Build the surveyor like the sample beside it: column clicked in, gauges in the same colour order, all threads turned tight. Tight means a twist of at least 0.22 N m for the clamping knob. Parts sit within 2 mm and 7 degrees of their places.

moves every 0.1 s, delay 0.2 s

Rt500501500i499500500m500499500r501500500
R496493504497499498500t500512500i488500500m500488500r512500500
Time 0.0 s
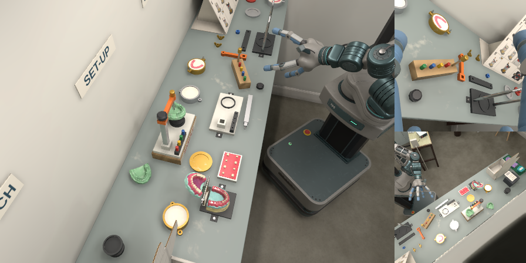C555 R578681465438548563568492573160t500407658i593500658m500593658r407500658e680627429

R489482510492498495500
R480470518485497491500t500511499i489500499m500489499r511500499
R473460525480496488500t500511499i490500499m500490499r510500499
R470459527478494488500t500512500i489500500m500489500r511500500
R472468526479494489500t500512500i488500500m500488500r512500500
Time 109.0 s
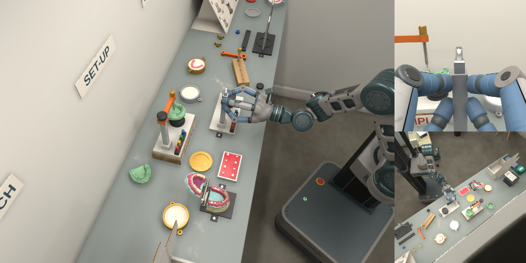C555 R526698421406501533524572565023t500478655i520500655m500520656r479500656e623643382

R500502500i452498454r549498452
Ri452498454r549498452
Ri452498454r549498452
Ri452498454r549498452
R501501500i452498454r549498452
R501504500500499500500i452498454r549498452
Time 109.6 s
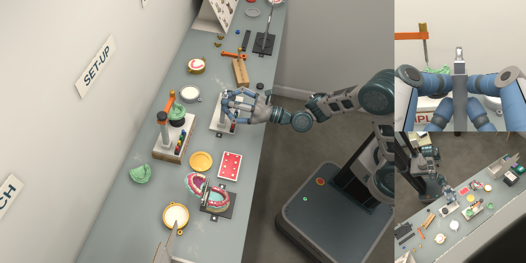C555 R525699422406501533524572565023t500478655i520500655m500520656r479500656e622644382

R500506500500498500500i452498454r549498452
R500506500500497500500i452498454r549498452
R500505500500497500500i452498454r549498452
R501506500500498500500i452498454r549498452
R500507500500498500500i452498454r549498452
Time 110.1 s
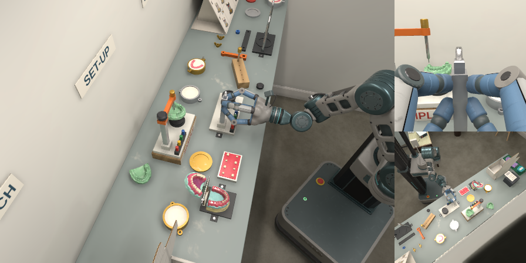C555 R525702422405501530521572566023t500478655i520500655m500520656r479500656e622648385

R500507500i452498454r549498452
R501507499i452498454r549498452
R500507499i452498454r549498452
R500509499i452498454m500451452r549498452
R500512499i452497454r549498452
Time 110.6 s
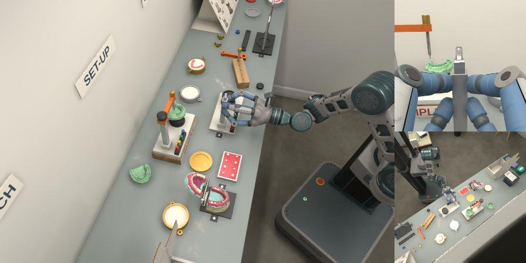C555 R526704422404499529519572567023t500478655i520500655m500520655r479500656e622651387

R500512499i452497454r549498452
Rt500534475i453500455m500452454r548500455
hold
hold
R501508499
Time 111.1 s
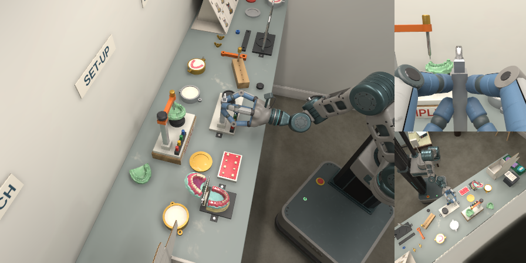C555 R525704422404499529519572567023t500478655i520500655m500520655r479500655e621652388

R501505499499500498500
R502502499
R502500499t500527483i461500469m500460469r540500469e504497496
R502499499t500510495i485500492m500484492r516500492e505499495
Rt500499500i501500500m500501500r499500500e502500499
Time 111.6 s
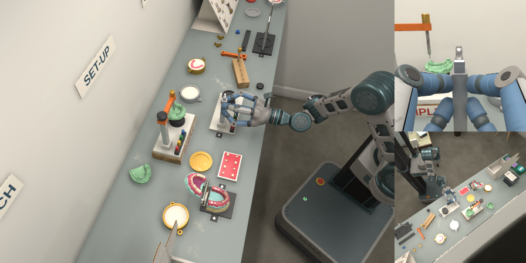C555 R525704422404501529521572567023t500478655i520500655m500520656r479500656e622650386

Rt500497500i503500500m500503500r497500500
Rt500495500i504500500m500504500r496500500
Rt500490501i511500500m500510500r490500500
R500500500t500488502i513500501m500512501r489500501
Rt500494502i509500501m500509501r492500501
